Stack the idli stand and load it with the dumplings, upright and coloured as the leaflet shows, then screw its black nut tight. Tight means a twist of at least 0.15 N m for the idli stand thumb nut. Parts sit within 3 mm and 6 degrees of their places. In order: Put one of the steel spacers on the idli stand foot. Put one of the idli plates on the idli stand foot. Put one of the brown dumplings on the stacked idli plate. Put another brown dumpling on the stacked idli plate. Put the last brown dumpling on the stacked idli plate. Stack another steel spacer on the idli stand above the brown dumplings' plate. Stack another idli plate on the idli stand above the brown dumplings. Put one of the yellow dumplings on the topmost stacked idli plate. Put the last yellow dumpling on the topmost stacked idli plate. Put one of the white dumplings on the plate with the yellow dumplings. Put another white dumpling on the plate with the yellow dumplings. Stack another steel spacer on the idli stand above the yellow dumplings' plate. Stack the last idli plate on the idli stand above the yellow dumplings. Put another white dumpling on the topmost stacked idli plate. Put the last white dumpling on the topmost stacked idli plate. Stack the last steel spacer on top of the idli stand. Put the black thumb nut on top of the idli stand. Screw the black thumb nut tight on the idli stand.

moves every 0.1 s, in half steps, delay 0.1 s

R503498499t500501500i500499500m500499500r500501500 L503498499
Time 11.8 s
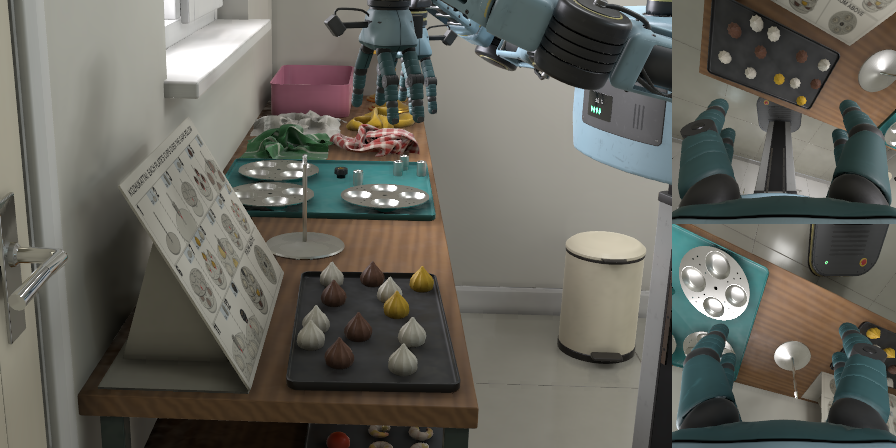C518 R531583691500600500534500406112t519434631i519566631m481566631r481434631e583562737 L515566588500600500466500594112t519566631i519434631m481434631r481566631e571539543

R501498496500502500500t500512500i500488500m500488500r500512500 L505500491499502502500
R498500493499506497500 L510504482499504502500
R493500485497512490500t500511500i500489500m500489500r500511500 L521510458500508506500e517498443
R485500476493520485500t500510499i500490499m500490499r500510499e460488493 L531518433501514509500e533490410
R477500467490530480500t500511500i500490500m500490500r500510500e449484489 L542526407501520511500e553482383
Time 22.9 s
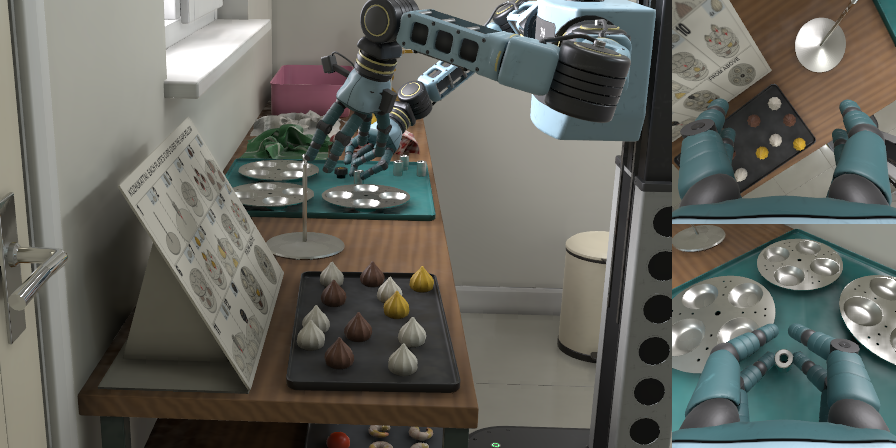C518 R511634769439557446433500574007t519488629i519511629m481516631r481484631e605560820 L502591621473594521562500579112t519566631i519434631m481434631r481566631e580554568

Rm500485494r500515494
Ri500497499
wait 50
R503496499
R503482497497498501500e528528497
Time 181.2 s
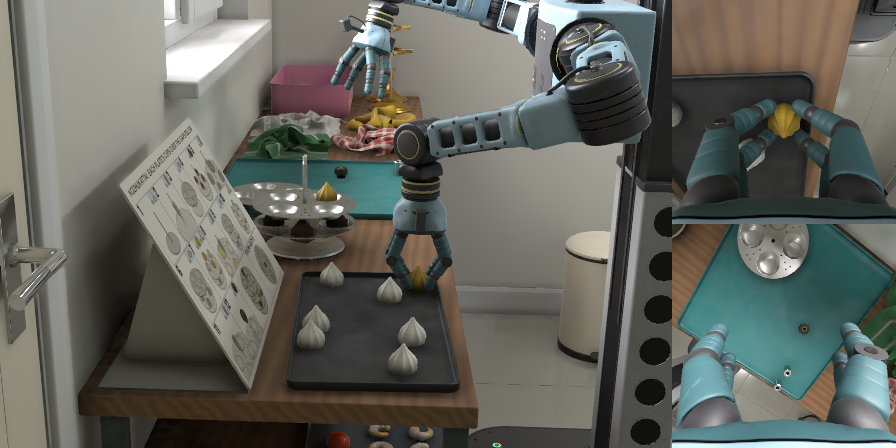C518 R511591776470594482448500585112t518434631i519566631m481566632r481434631e595554819 L531640613500600500600500494015t519516630i519484631m481484631r481516630e587561566

L485448512
L470426526
L447420545e439506517
L424424563500498500500i500504499m500504498r500496499e412512529
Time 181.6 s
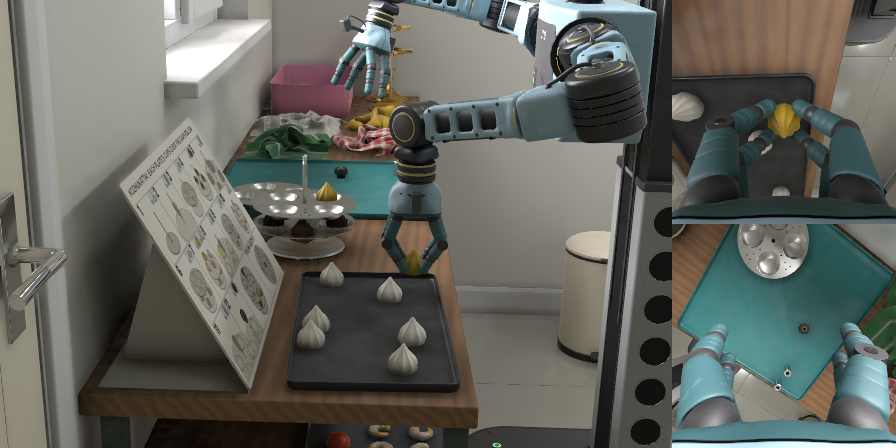C518 R512591776470594482448500585112t518434631i519566631m481566632r481434631e595554819 L528632615500600500600500494015t519516630i519484630m481484631r481516630e586561566

L407436576t500497499i500505498m500505497e387516546
R502500501 L398450583
L394458588m500505498
L393464590t500496499m500506498r500495498
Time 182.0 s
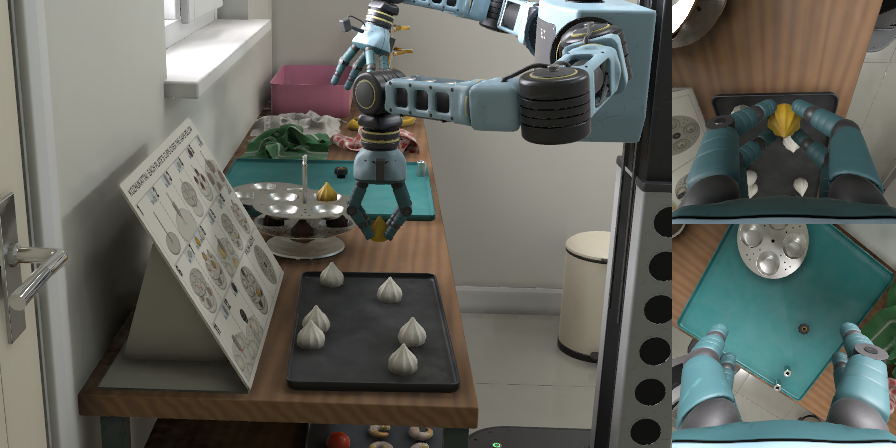C518 R511591776470594482448500585112t518434631i519566631m481566632r481434631e595554819 L514622626501600500600499495015t519516630i519485630m481485630r481516631e571563572

L393468592499498502500
L391470592
L391472592
L393472590
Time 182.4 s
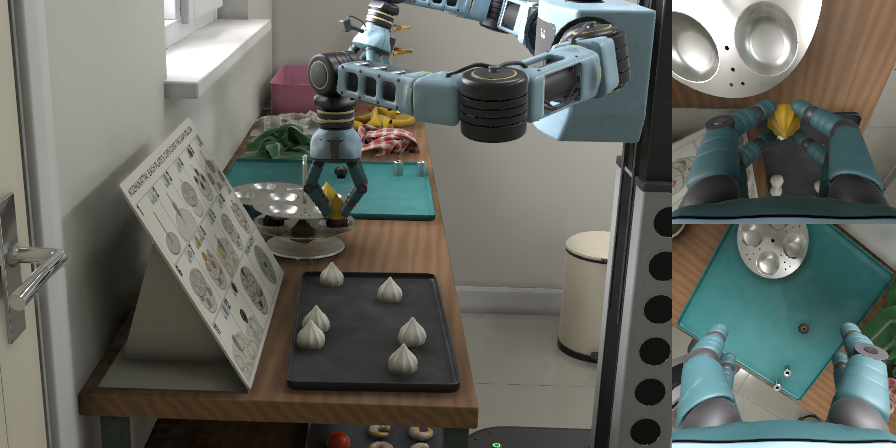C518 R511591776470594482448500585112t518434631i519566631m481566632r481434631e596554819 L496617640501600500600499495014t519515630i519485630m481485630r481516630e553565585

L399480586
L408486577501500504500
L431498559
L453508539
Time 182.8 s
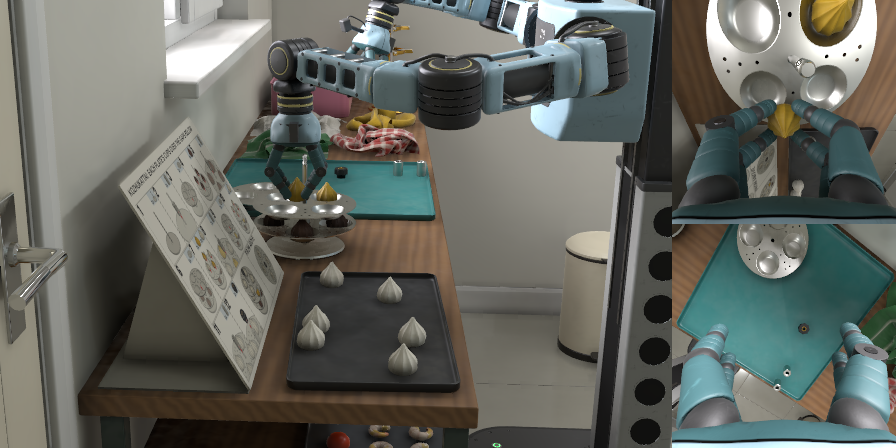C518 R511591776470594482448500585112t518434631i519566631m481566632r481434631e596554819 L480614653502600500600498496014t519515630i519485630m481485630r481516630e540564602

hold
L489508507
hold
hold
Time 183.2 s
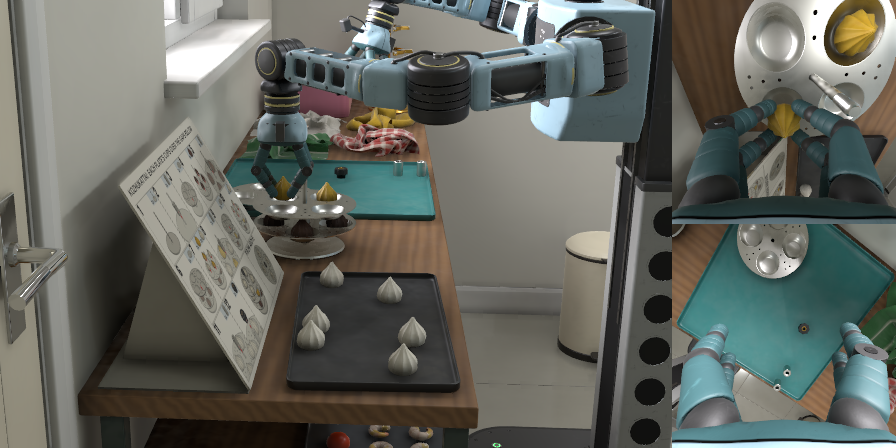C518 R511591776470594482448500585112t518434631i519566631m481566632r481434631e596554819 L476615656501600500600499496014t519515630i519485630m481485630r481516630e537564609

hold
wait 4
L504498495
hold
hold
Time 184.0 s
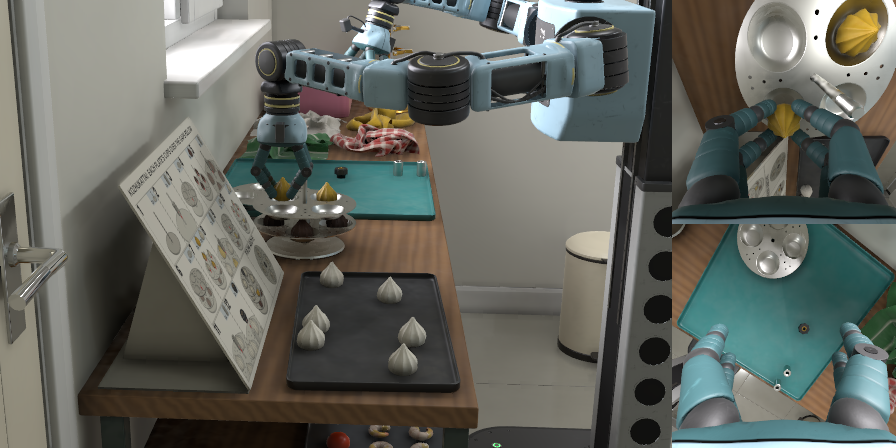C518 R511591776470594482448500585112t518434631i519566631m481566632r481434631e596554819 L476616656500600500600500496014t519515630i519485630m481485630r481516630e537564609

hold
L501500498
hold
hold
L503510499m500505499
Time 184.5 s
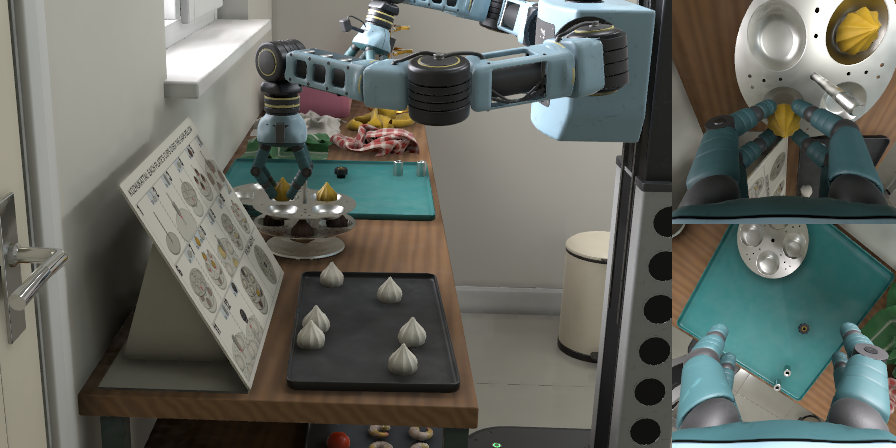C518 R511591776470594482448500585112t518434631i519566631m481566632r481434631e596554819 L476616656500600500600500496014t519515630i519485630m481485630r481516630e537564609

L503522499500498500500
L503530499
L501534498t500497499i500504499m500504499r500496499
L500524500t500499500i500501500m500501500r500499500
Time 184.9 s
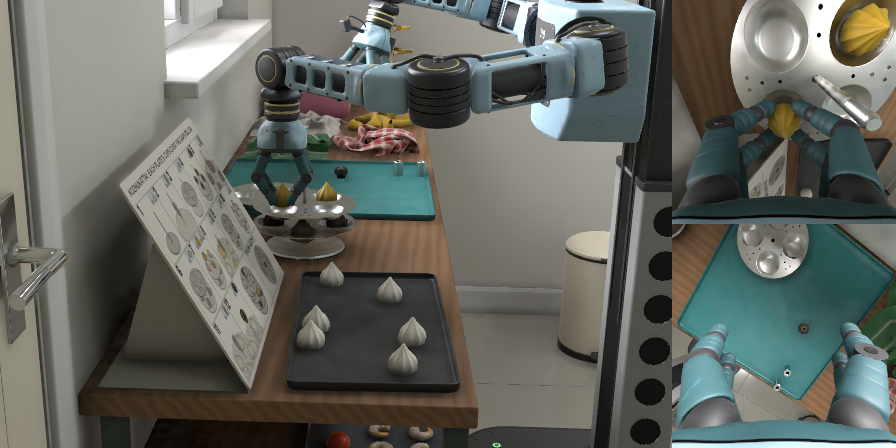C518 R511591776470594482448500585112t518434631i519566631m481566632r481434631e596554819 L476619656500600500600500496014t519515630i519484630m481484630r481516630e537565609

Lt500501500i500499500m500499500r500501500
Lt500502500i500498500m500498500r500502500
hold
L503500499
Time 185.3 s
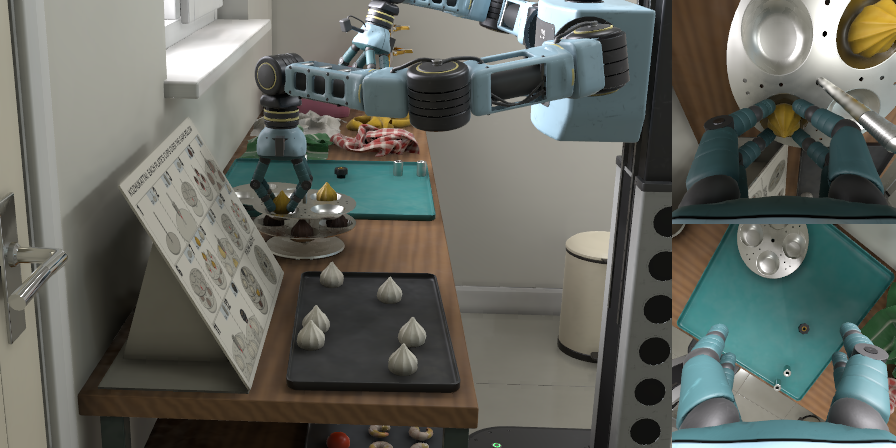C518 R511591776470594482448500585112t518434631i519566631m481566632r481434631e596554819 L475621656500600500600500497017t519516630i519483630m481483631r481517630e537566610

Lt500502500i500498500m500498500r500502500
Lt500503500i500498500r500502500
Li500497500
Li500499500m500500499r500501500
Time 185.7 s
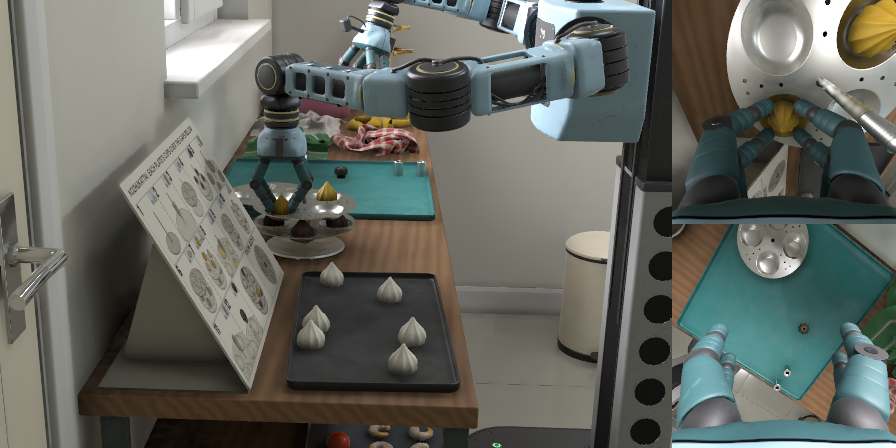C518 R511591776470594482448500585112t518434631i519566631m481566632r481434631e596554819 L475621656500600500600500496020t519518630i519482630m481481631r481519630e537566610

Lr500499500
Li500501500r500499500
L503498499
hold
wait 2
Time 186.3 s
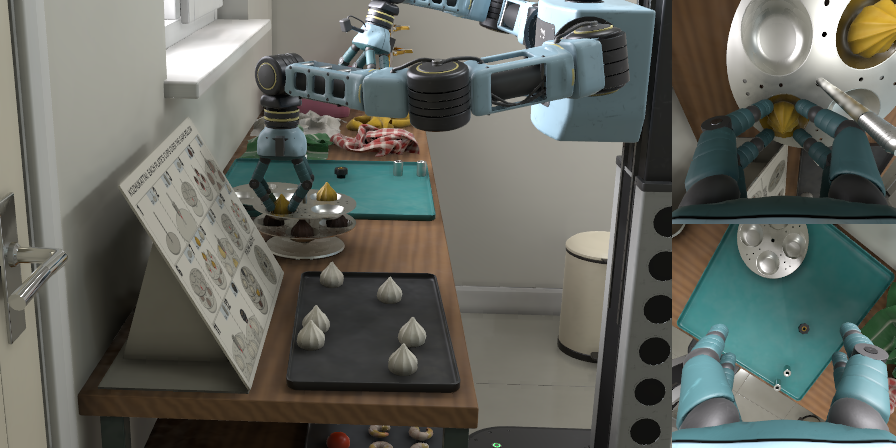C518 R511591776470594482448500585112t518434631i519566631m481566632r481434631e596554819 L476621656500600500600500496022t519519630i519481630m481481630r481519630e537566610

L501484496t500499500
L504470493t500504500i500495500m500495501r500505500
L511452480500498500500t500505500r500506500
L521442463500494500500t500505501i500495501
L535454434500488500500m500497501r500503501
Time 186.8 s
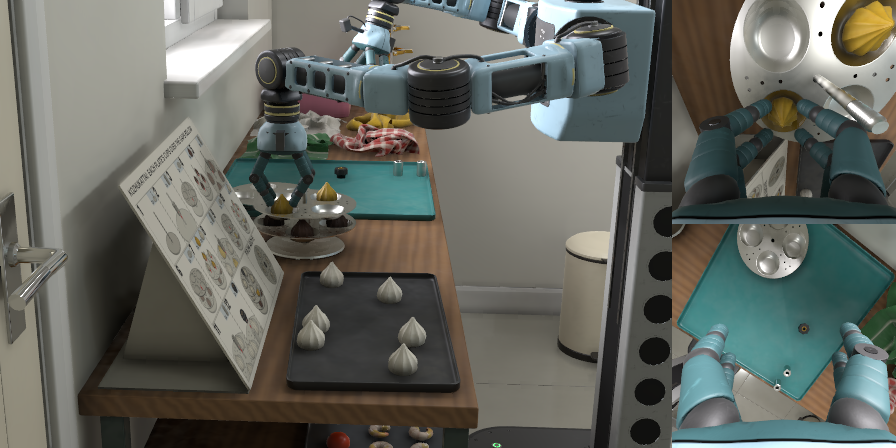C518 R511591776471594482448500585112t518434631i519566631m481566632r481434631e596554819 L476619656500600500600500496025t519521630i519480630m481480630r481520630e537565609

L551478407500484500500i500498501
L561508388503480499500i500499500
L567530377501480498500m500499500
L568548375501480498500
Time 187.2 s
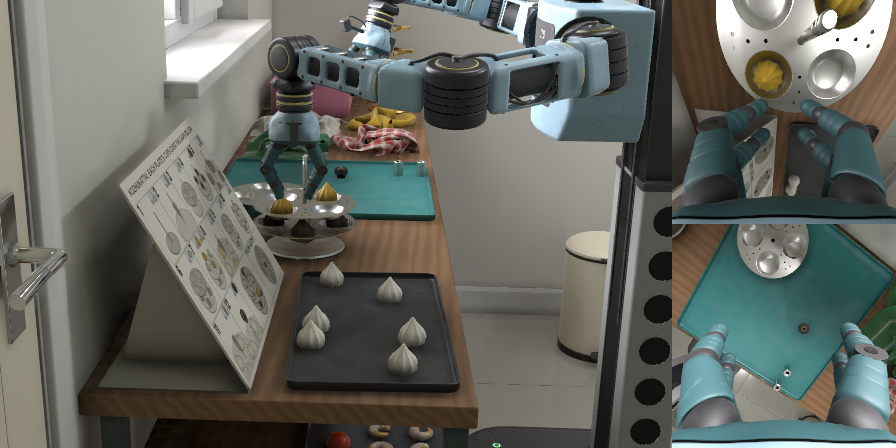C518 R512591776470594482448500585112t518434631i519566631m481566632r481434631e596554819 L482613644499600500600501504033t519525631i519476631m481476631r481525631e543564597

L567558379501480498500
L561568390501480498500
L554572404501482498500
L538566433
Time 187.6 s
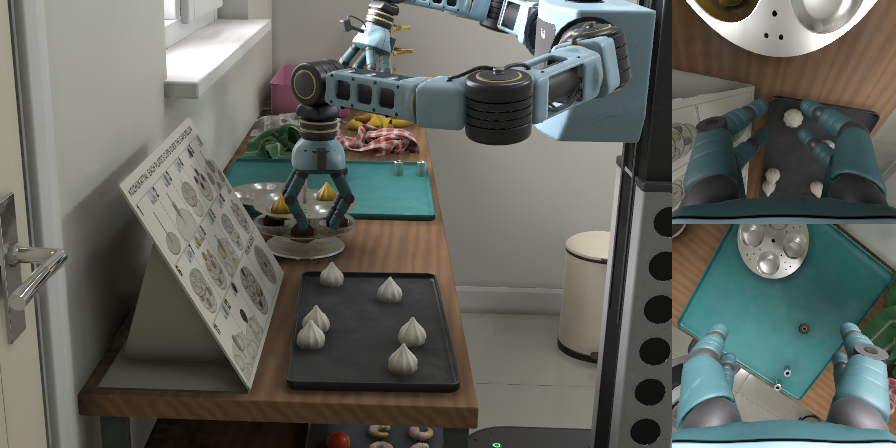C518 R512591776470594482448500585112t518434631i519566631m481566632r481434631e596554819 L491620628499600501599501513033t519525631i519476631m481475631r481525631e556566582

L525554458
L513536479
hold
hold
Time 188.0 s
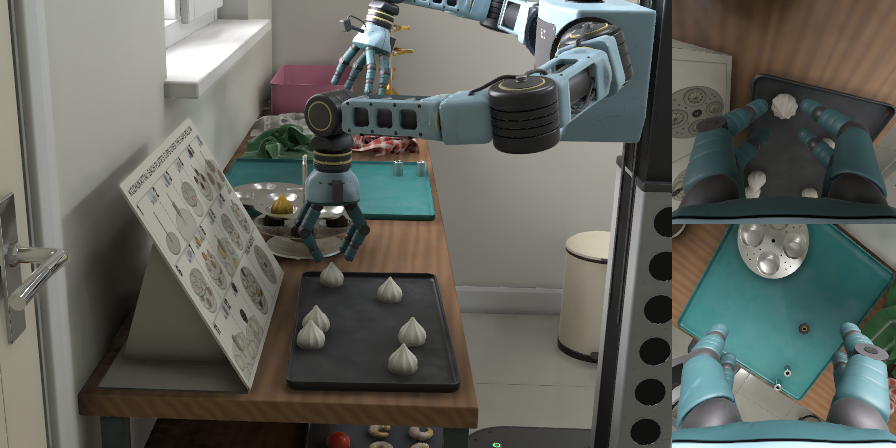C518 R511591776470594482448500585112t518434631i519566631m481566632r481434631e596554819 L497630617500600501598500520033t519525631i519475631m481475631r481525631e562567577

hold
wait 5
L501498503
hold
hold
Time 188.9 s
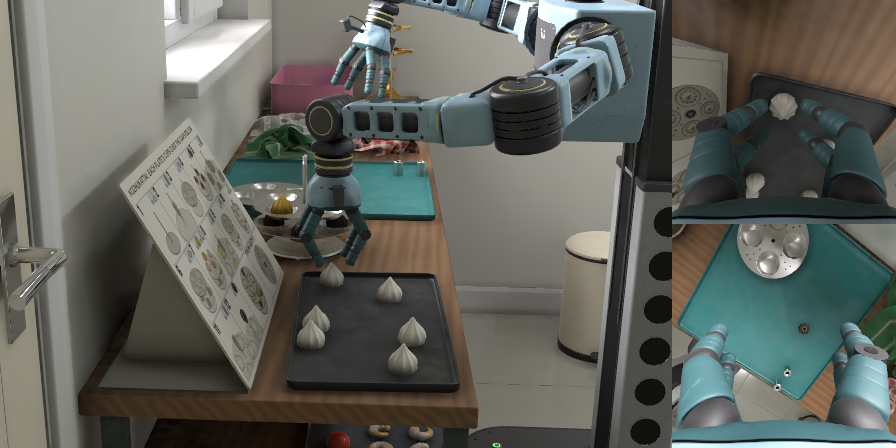C518 R511591776470594482448500585112t518434631i519566631m481566632r481434631e596554819 L497631617500600501598500520033t519525631i519475631m481475631r481525631e563567577

hold
hold
L502506501500498500500
L500516500498498499500
L500530500
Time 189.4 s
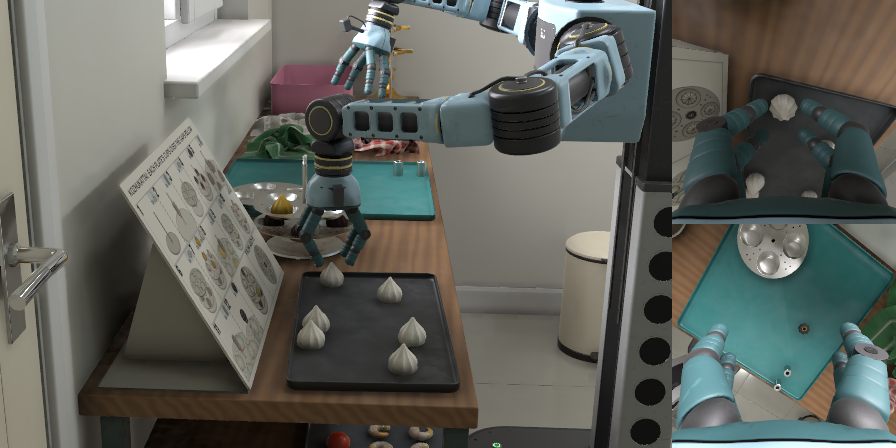C518 R512591776470594482448500585112t518434631i519566631m481566632r481434631e596554819 L497632617500600501598500520033t519525631i519475631m481475631r481525631e562567577

L500540500
L502542501
L504534501499500502500
L502520501
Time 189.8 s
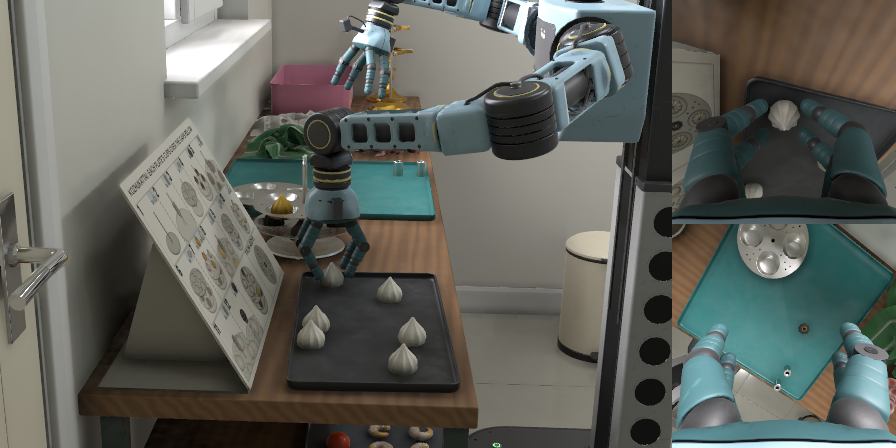C518 R511591776470594482448500585112t518434631i519566631m481566632r481434631e596554819 L497637617501600500598499520033t519525631i519475631m481475631r481525631e562569578

L503510499
hold
Lt500494500i500506500m500506500r500493500
Lt500488500i500512500m500512500r500487500
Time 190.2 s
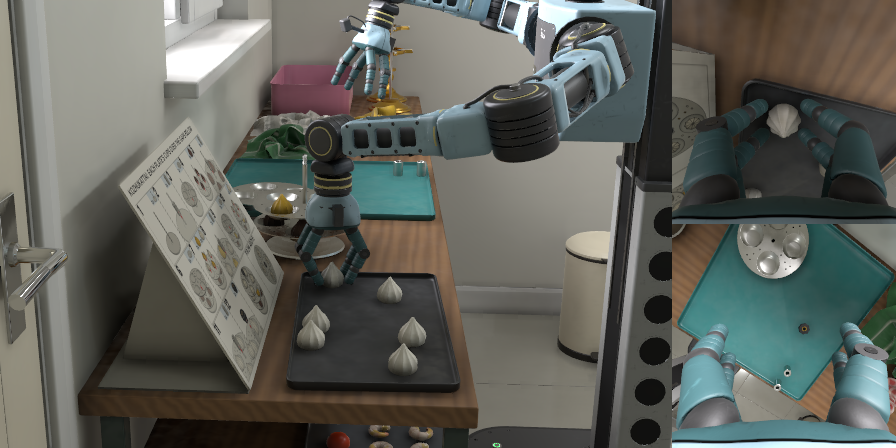C518 R512591776470594482448500585112t518434631i519566631m481566632r481434631e596554819 L497640617500600500598500520033t519525631i519476631m481475631r481524631e562570578

Lt500488500m500512500r500487500
Lt500497500i500503500m500503500r500497499
Lt500497498i500505498m500505498r500494497
Lt500496498i500508497m500508497r500492496
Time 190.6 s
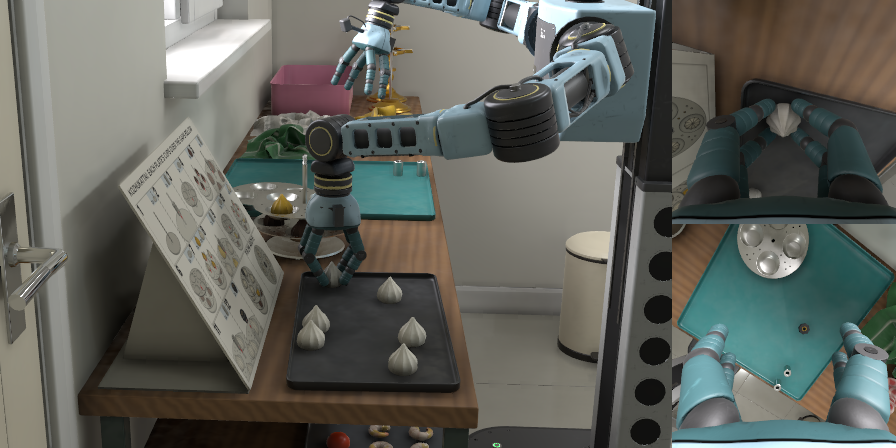C518 R512591776470594482448500585112t518434631i519566631m481566632r481434631e596554819 L497640617500600500598500520016t519516632i519483632m481483632r481516632e562570578

Lm500508497
Li500507497
hold
hold
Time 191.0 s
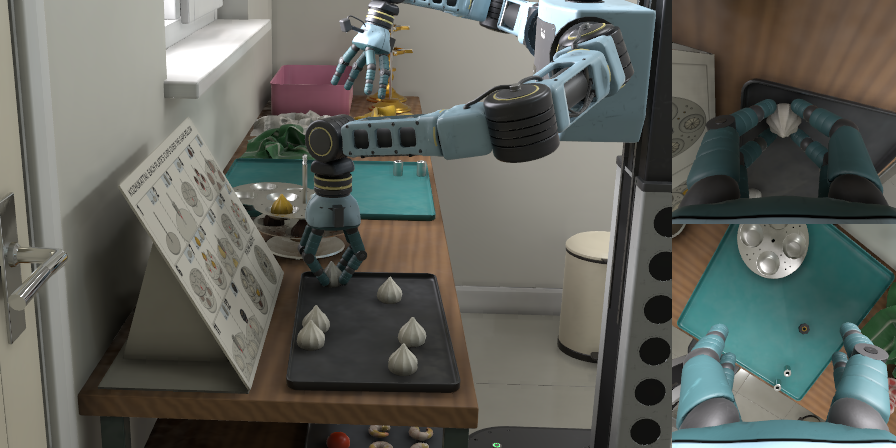C518 R511591776471594482448500585112t518434631i519566631m481566632r481434631e596554819 L497640617500600500598500520014t519515631i519484631m481484631r481515631e562570578

L502488501i500506498m500506498
L501472503
L496446511
L492422523e485476506
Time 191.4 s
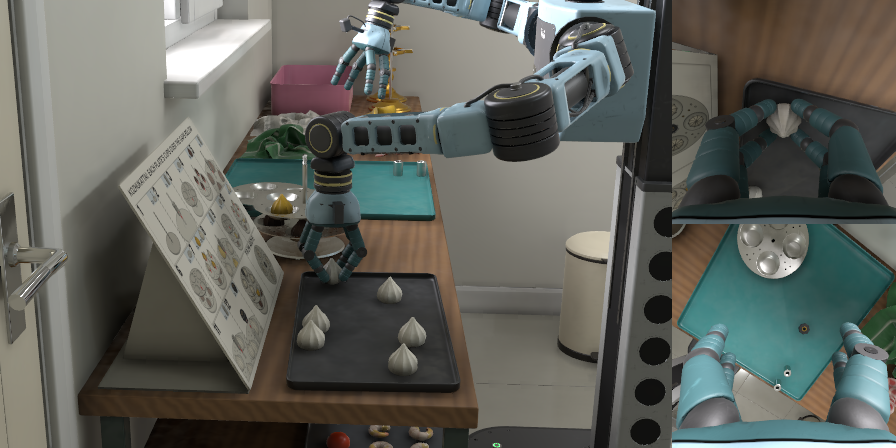C518 R511591776471594482448500585112t518434631i519566631m481566632r481434631e596554819 L497638617500600500598500520014t519515631i519484630m481484631r481515631e562570578

L485404544e468472519
L481396563
L472398581
L468402595501498498500
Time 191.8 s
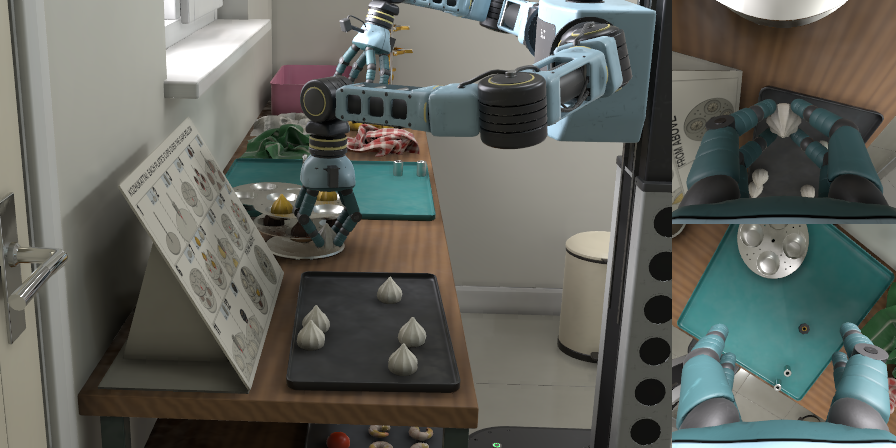C518 R512591776470594482448500585112t518434631i519566631m481566632r481434631e596554819 L494623624499600500598501520014t519515631i519484630m481484631r481515631e559566580

L465410602
L465414609
L465416610
L465418610
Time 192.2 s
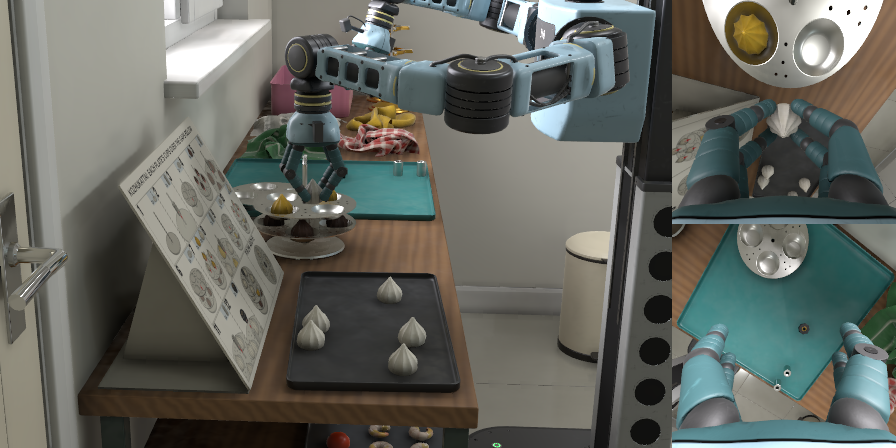C518 R511591776471594482448500585112t518434631i519566631m481566632r481434631e596554819 L488610640501600500598500521014t519515631i519484630m481484631r481515631e548563589

L465418610
L465422610
L463430610
L463446610
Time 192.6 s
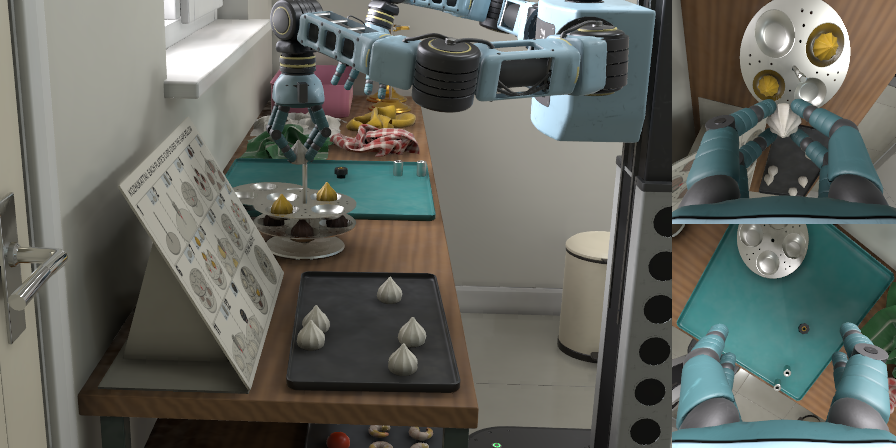C518 R511591776471594482448500585112t518434631i519566631m481566632r481434631e596554819 L482597657501600500598499521014t519515631i519484630m481484631r481515631e538558604

L468476599501498503500
L474512584
L481552561
L486584540
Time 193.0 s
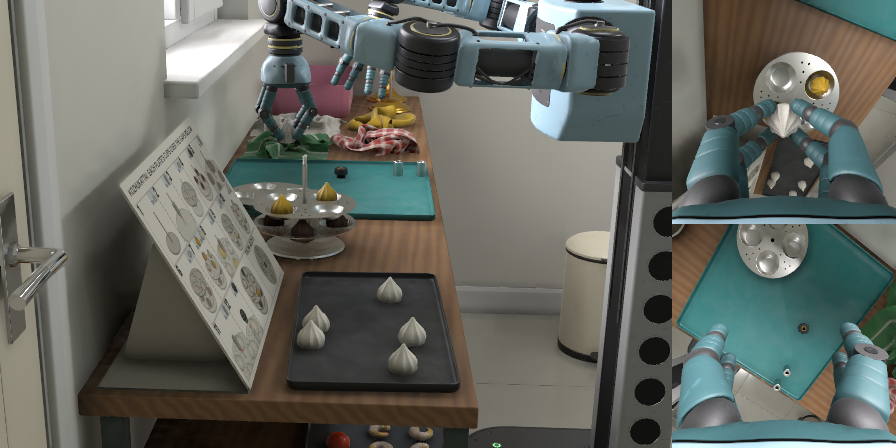C518 R511591777470594482448500585112t518434631i519566631m481566632r481434631e596554819 L476594672501600500598499522014t519515631i519484630m481484631r481515631e533554621

L493602521
L497606508
L500588500
L503566497
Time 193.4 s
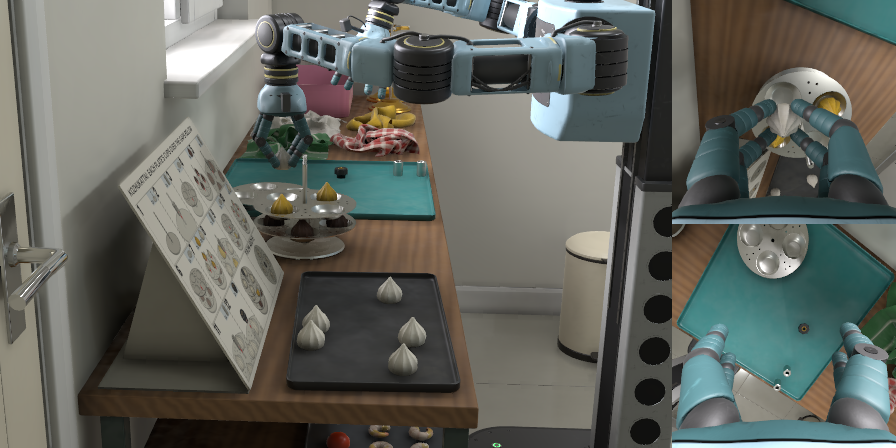C518 R511591776470594482448500585112t518434631i519566631m481566632r481434631e596554819 L475609676501600500597499522014t519515631i519484630m481484631r481515631e532559626

L503538497
hold
hold
L503502497
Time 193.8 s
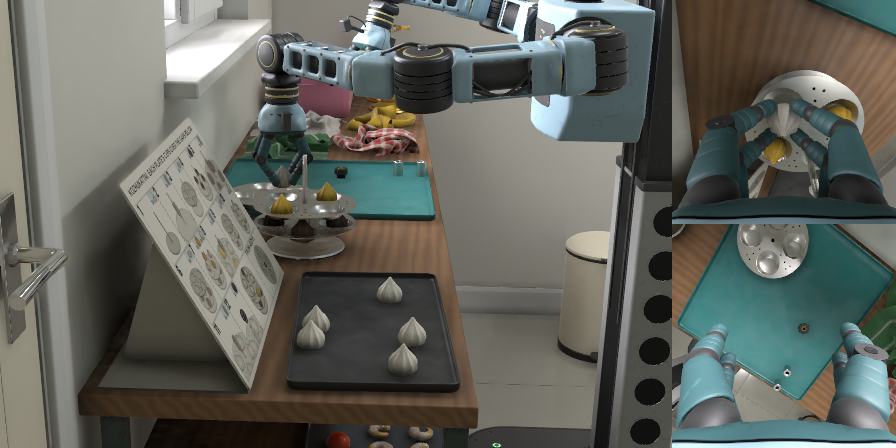C518 R512591776470594482448500585112t518434631i519566631m481566632r481434631e596554819 L475615676500600500597500522014t519515631i519484630m481484631r481515631e533563626

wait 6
L501500496
hold
hold
L503498497
hold
hold
L503510497
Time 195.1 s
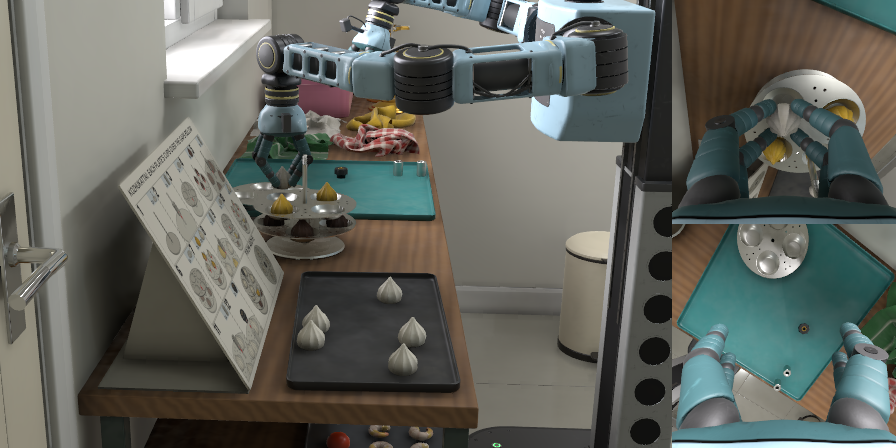C518 R511591776470594482448500585112t518434631i519566631m481566632r481434631e596554819 L475616676500600500597500522014t519515631i519484630m481484631r481515631e533563625

L503522497t499497498m500507497r500494498
L501532496498502499500
L501532496t500497499i500505499m500505498r500495499
L501524496t500499500i500501499m500502499r500498499
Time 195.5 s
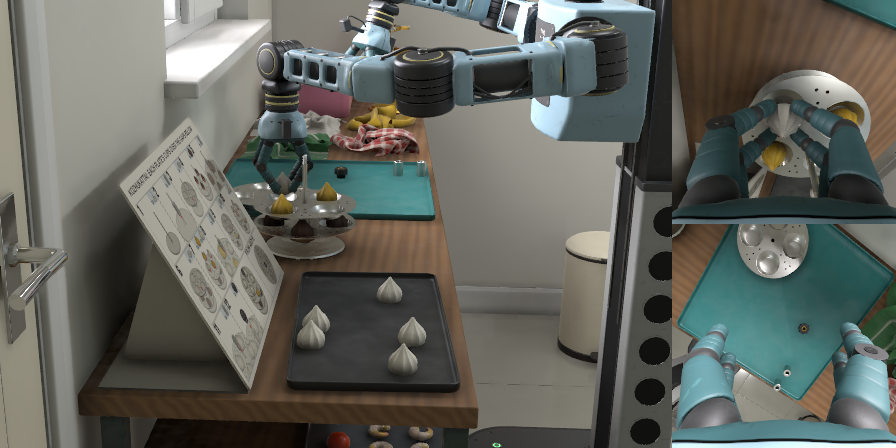C518 R511591776470594482448500585112t518434631i519566631m481566632r481434631e596554819 L475619676500600500598500522014t519515630i519484630m481484630r481515631e533564625

L503514497t500502501i500498500m500498500r500502500
Lt500503500i500497500m500497500r500503500
hold
hold
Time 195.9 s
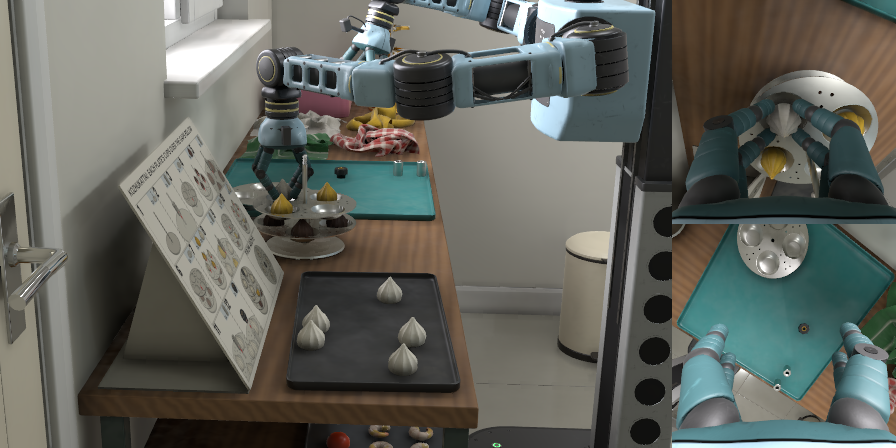C518 R511591776470594482448500585112t518434631i519566631m481566632r481434631e596554819 L475621676500600499598500521019t519517631i519482631m481482631r481517631e533565626

Lt500502500i500497500m500498500r500503500
Lt500503500i500499500r500503500
Lt500502500r500503500
L503498499r500503500
L503496499
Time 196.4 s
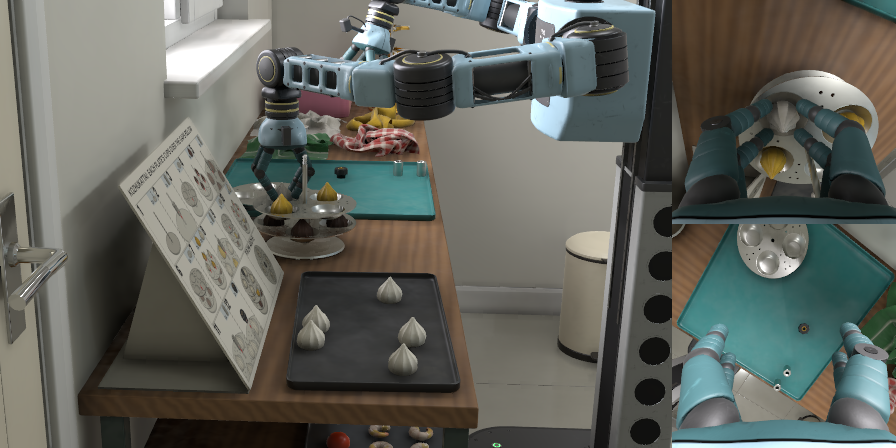C518 R511591776470594482448500585112t518434631i519566631m481566632r481434631e596554819 L475621676500600499598500521024t519520631i519480631m481480631r481520631e533565626

hold
Lr500499500
Li500499500r500499500
Lt500501500m500499500
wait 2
L501486498
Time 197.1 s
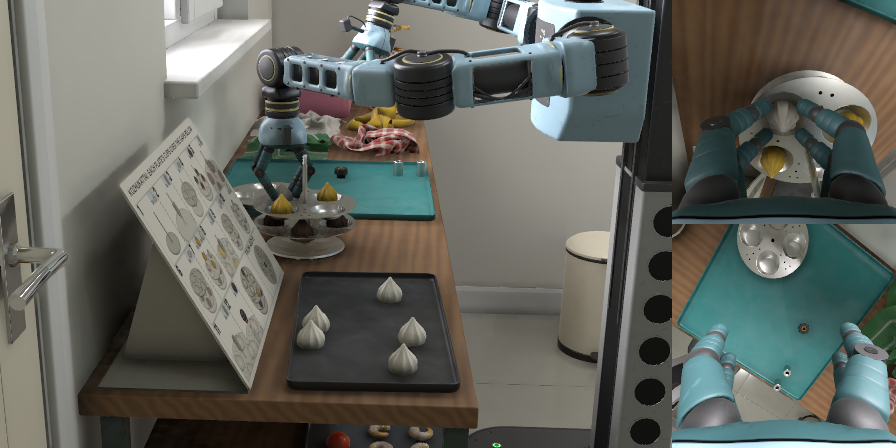C518 R511591776470594482448500585112t518434631i519566631m481566632r481434631e596554819 L475621676500600499598500521025t519521631i519479631m481479631r481521631e533565626

L501470498
L501438498r500501500
L503408497
L504382493
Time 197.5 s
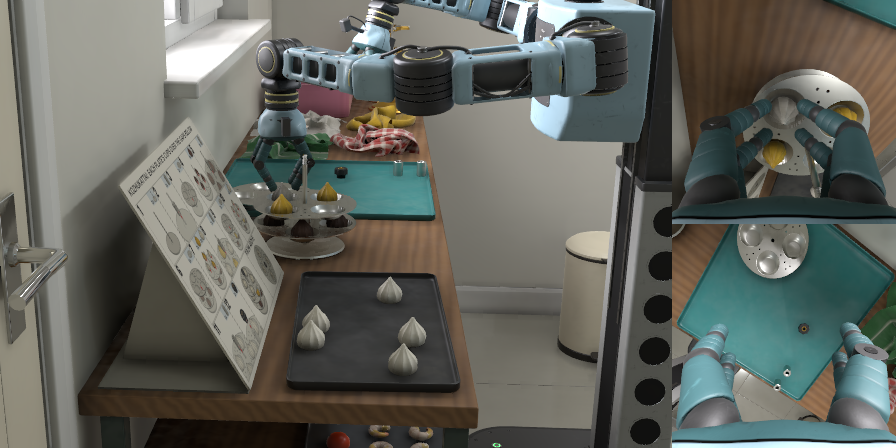C518 R511591776471594482448500585112t518434631i519566631m481566632r481434631e596554819 L475616676500600500598500521026t519521631i519479631m481479631r481521631e533564626

L511368487t500504500i500496500m500496500r500504500
L519376469
L530398449
L545438424
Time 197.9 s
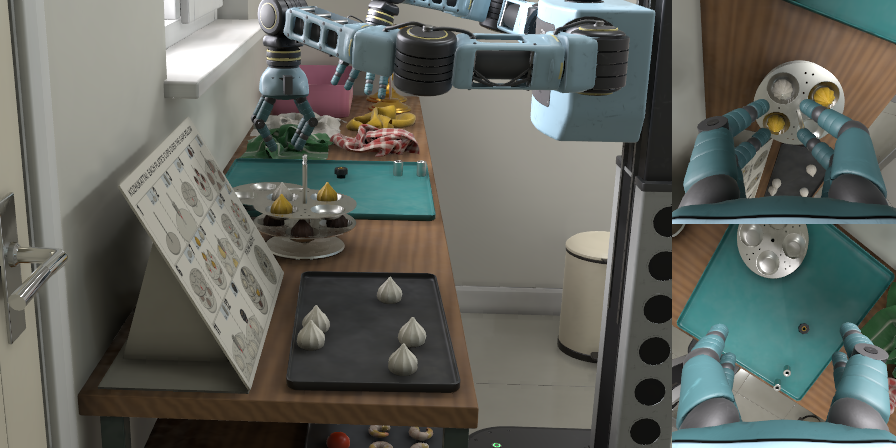C518 R512591777470594482448500585112t518434631i519566631m481566632r481434631e596554819 L476597674500600500598500521032t519524631i519476631m481476631r481524631e533555624

L556476403
L564514387
L568538380501500498500
L571554378
